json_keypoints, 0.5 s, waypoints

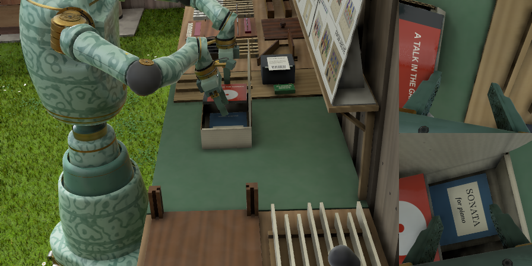R 502 -180 907, 36 -1 -93, -1 -100 1, 64. L 510 28 907, 0 3 -100, 1 100 3, 64. Base. Camera 560 -1764 1759, -8 86 -51, 100 5 -7
{"right": {"points": [458.6, -178.9, 1018.4, 502.5, -138.4, 906.2, 501.6, -222.3, 907.0]}, "left": {"points": [510.4, 24.5, 1027.2, 510.5, 69.5, 908.3, 510.1, -14.4, 906.1]}, "base": [0.0, 0.0, 0.000]}

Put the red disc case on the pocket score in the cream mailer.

{"right": {"points": [460.1, -244.1, 1019.5, 503.6, -201.4, 907.8, 503.0, -286.3, 907.3]}, "left": {"points": [510.7, -46.7, 1028.6, 511.4, -3.7, 908.9, 510.6, -88.5, 908.4]}, "base": [0.1, 0.1, 0.000]}
